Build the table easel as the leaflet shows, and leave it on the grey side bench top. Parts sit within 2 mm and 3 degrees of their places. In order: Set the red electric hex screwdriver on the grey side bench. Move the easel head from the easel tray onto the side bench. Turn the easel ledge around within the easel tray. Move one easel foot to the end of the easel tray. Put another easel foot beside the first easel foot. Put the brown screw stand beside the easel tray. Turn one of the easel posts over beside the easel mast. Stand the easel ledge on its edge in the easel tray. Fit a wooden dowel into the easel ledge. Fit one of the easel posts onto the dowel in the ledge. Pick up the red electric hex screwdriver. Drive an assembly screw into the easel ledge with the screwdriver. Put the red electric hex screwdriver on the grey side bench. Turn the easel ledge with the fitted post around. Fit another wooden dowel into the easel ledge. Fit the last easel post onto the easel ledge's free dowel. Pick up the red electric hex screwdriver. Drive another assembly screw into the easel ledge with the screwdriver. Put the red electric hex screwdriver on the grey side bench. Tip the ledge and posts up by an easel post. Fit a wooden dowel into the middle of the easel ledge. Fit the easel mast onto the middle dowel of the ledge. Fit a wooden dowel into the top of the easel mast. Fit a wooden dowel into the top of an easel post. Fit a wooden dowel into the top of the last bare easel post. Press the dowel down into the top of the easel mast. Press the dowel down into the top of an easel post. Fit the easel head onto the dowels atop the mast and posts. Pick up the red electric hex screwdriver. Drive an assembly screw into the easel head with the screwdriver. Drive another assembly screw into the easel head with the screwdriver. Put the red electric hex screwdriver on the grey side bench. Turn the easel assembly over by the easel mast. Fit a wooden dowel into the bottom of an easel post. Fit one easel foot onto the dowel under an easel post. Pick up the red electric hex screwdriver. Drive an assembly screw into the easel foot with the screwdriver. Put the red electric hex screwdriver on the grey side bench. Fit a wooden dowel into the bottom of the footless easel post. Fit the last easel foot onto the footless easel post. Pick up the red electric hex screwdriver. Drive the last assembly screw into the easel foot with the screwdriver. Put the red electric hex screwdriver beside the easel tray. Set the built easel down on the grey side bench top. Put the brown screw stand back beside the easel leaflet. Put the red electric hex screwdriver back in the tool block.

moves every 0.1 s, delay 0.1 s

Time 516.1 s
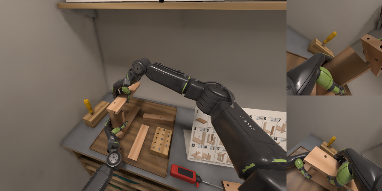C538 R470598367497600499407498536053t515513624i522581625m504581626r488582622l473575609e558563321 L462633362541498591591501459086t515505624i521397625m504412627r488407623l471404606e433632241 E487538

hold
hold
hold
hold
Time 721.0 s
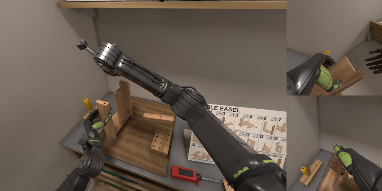C538 R456571366456588515531500595000t560595583i524594619m504619624r483627612l461616593e536566320 L452601345543499590590501457053t515487624i521420625m504419625r488419622l473424609e412628234 E487538

Rt476476515i498470450m501444439r506428443l516427463
Rt483485509r502474449l504462452
Rt493494502r501498478l506494469
Rt499497501i500500497m500500496r500500494
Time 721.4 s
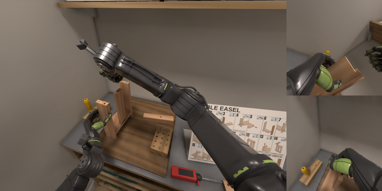C538 R456571366456588515531500595000t536567603i520542565m505540567r490537564l476536561e536566320 L452601345543499590590501457053t515487624i521420625m504419625r488419622l473424609e412628234 E487538

R501500499t499499499r500501496l501501496
R501507498t499499500
R502516498
R503522497
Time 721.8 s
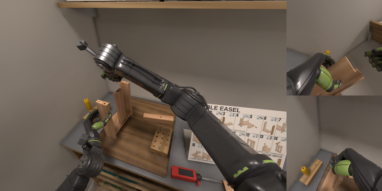C538 R456574366456588515531500595000t535565602i520542564m505540564r490538559l478538554e537569320 L452601345543499590590501457053t515487624i521420625m504419625r488419622l473424609e412628234 E487538

R503524496
R502521497
R501517499
R501513499
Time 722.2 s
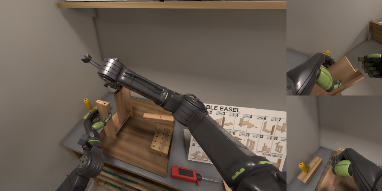C538 R456584365456588515531500595000t535565602i520542564m505540564r490538559l478538554e539575319 L452600345543499590590501457053t515487624i521420625m504419625r488419622l473424609e412628234 E487538

R501509498
R501507498
R500510498
R500513498
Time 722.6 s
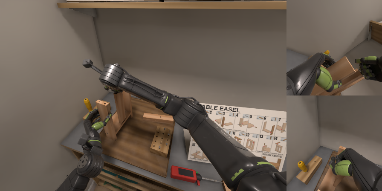C538 R456586365456588516531499595000t535565602i520542564m505540564r490537559l478538554e539577319 L452601345543499590590501457053t515488624i521420625m504419625r488419622l473424609e412628235 E487538

R499516498
R499518498498500501500
R498518498
R499518498
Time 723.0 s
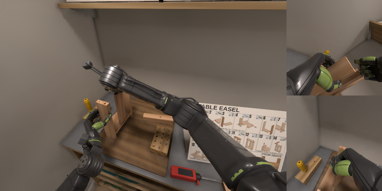C538 R456587366457589516530497595000t535565602i520542564m505540564r490537559l478538554e539577319 L452601346543499590590501457053t515488624i521420625m504419625r488419622l473424609e412628235 E487538

Rr501501500
hold
R498516498
hold
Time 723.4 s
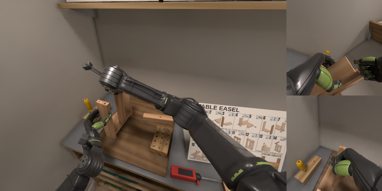C538 R456588366457589516530497595000t535565602i520542564m505540564r490537558l478538554e539577319 L452601346543499590590501457053t515488624i521420625m504419625r488419622l473424609e412628235 E487538

hold
R498518498
R498519497
R498520497
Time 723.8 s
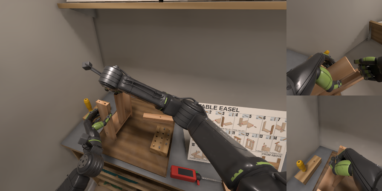C538 R456588366457589516530497595000t535565602i520542564m505540564r490538558l478538554e539577319 L452601346543499590590501457053t515488624i521420625m504419625r488418622l473424609e412628235 E487538

R498521497r501501501
R498522497
R498523497
R498524497
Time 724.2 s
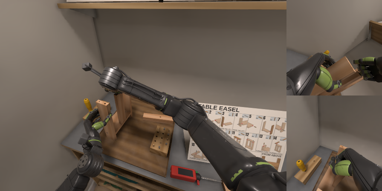C538 R456588365458589517530496595000t535565602i520542564m505540564r490538559l478538554e539578319 L452601346543499590590501457053t515488624i521420625m504419625r488418622l473424609e412628235 E487538

R497525496e506512497
R497526496e506514496
R497528496r500501500e505515496
R499500501500500500500 L499500501
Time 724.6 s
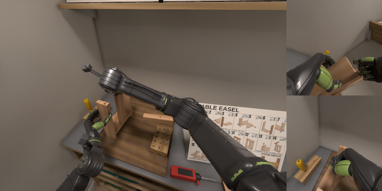C538 R456589365458589517530496595000t535565602i520542564m505540564r490538559l478538554e539577320 L452601346543499590590501457053t515488624i521420625m504419625r488418622l473424609e412628235 E487538

hold
hold
Rr500499500
hold
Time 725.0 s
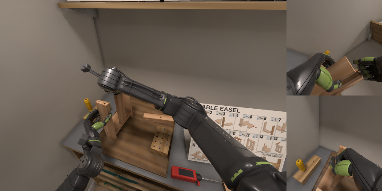C538 R456589365460590517530495595000t535565602i520542564m505540564r490539559l478538554e540576319 L452601345543499590590501457053t515488624i521420625m504419625r488419622l473424609e412628234 E487538

hold
Rr500500499
hold
hold
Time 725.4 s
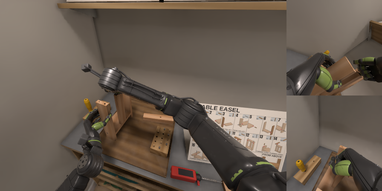C538 R456589365459589517530495595000t535565602i520542564m505540564r490538559l478538554e539577319 L452601345543499590590501457053t515488624i521420625m504419625r488419622l473424609e412628234 E487538

R501490499
R501480499
R501470499
R501467499
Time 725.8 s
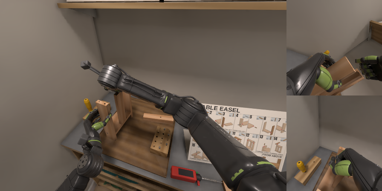C538 R456584365458589517530496595000t535565602i520542564m505540564r490538558l478538554e538573319 L452601345543499590590501457053t515488624i521420625m504419625r488419622l473424609e412628234 E487538

R502472499
R501479499
R501486499e500487502
R501491500e501488502
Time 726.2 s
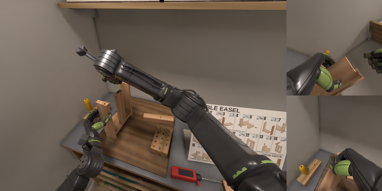C538 R457573365458589517530496595000t535565602i520542564m505540564r490538558l478538554e537567320 L452601345543499590590501457053t515488624i521420625m504419625r488419622l473424609e412628234 E487538

hold
hold
hold
hold
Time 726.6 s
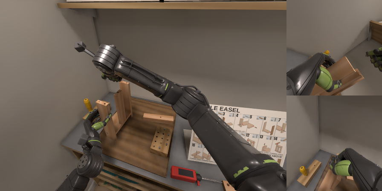C538 R457572365458589517530496595000t535565602i520542564m505540564r490538558l478538554e537565321 L452601345543499590590501457053t515488624i521420625m504419625r488419622l473424609e412628234 E487538

Rt499495505i500495510
Rt497482515i500498537m500501503r500500501
Rt493451523i499525557m501502506r500500502l501500502
Rt485438516i498559550m501501507r500501505l501501503
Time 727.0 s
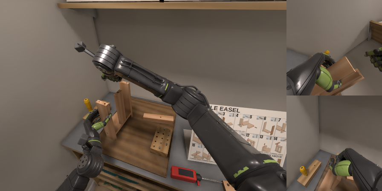C538 R457572365458589517530496595000t535551614i520535588m505540566r490538559l478538554e537565321 L452601345543499590590501457053t515488624i521420625m504419625r488419622l473424609e412628234 E487538

Rt487452506i498561523m501501505l501500502
Rt488469497i496539499m500502504l500501504
Rt493486496m500502503r500500502l500501503
Rr500501501
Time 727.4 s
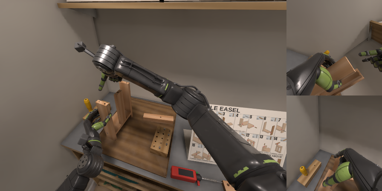C538 R457572365458589517530496595065t518493625i517602625m506542573r490539563l478538559e537565321 L452601345543499590590501457053t515488624i521420625m504419625r488419622l473424609e412628234 E487538

Ri499502499m500501501r500501501
Rr500501501
hold
Rr500501501
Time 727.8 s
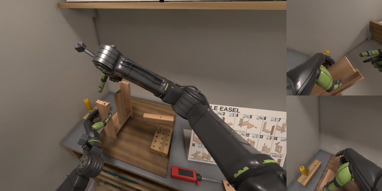C538 R457572365458589517530496595071t515488623i515606624m506544574r490540565l478539560e537565321 L452601345543499590590501457053t515488624i521420625m504419625r488419622l473424609e412628234 E487538

hold
hold
R509499495502495496500t500504501i500496501
R517500491504490492500t500516501i500482498e522494504
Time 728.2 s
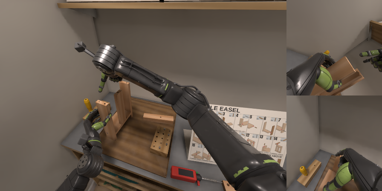C538 R457572365459590517529495596071t515488623i515606623m506544574r490540566l478539560e539566321 L452601345543499590590501457053t515488624i521420625m504419625r488419622l473424609e412628234 E487538

R522501489504488490500t500517498i500482497e530491504
R524502489504486489500t500514494i500485489e530492503
R524505489505485489500t500512486i501488485
R524508490505486489500t501510486i501489489
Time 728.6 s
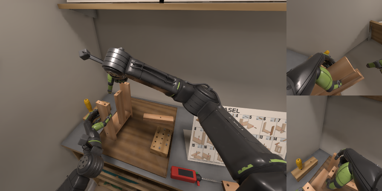C538 R467573360470594517508485599040t516508619i515583616m506544574r490540566l478539560e552563322 L452601345543499590590501457053t515488624i521420625m504419625r488419622l473424609e412628234 E487538

R523509491504486489500t501511490i501490495
R523513492504486488500t501511495i501491499
R523517493505486489500t501511498i501489499
R522520494505486489500t501509499i501495499
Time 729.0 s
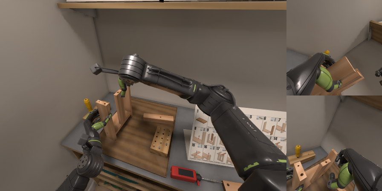C538 R477578357483597519484478596019t517523607i517569608m506544574r490540566l478539560e564565321 L452601345543499590590501457053t515488624i521420625m504419625r488419622l473424609e412628234 E487538

R523524495505486489500i501495500e525513493
R523528496504486489500t500504500i500498500
R524530497504486489500t500500499i501493498m500500499r500500499l501500499
R524530497505486489500t500499500i500499500m500500499r500500501l501500500
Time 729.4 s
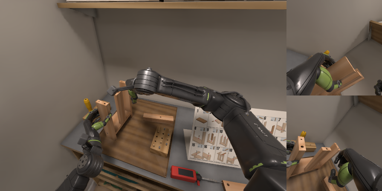C538 R487590355495597524460476589008t517531606i518563608m506544574r490540566l478539560e576570317 L452601345543499590590501457053t515488624i521420625m504419625r488419622l473424609e412628235 E487538

R524531496505486489500t500505498i501494498r500500499l500500499
R524532496505486488500t501516493i502487493m500500497r500500497l500500498
R523531497505486489500t500500501i499503501m500500501r500500501l500500501
R524532497505486489500r500500502l500500501e525503485
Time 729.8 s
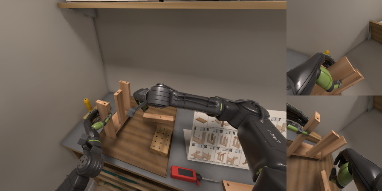C538 R498604355506595531438479576000t518539602i520553603m506544572r490540564l479539558e588574311 L452601345543499590590501457053t515488624i521420625m504419625r488419622l473424609e412628235 E487538

R524531497505486489500
R524531496505486489500t500497501
R524532496505486488500
R524531497505486488500
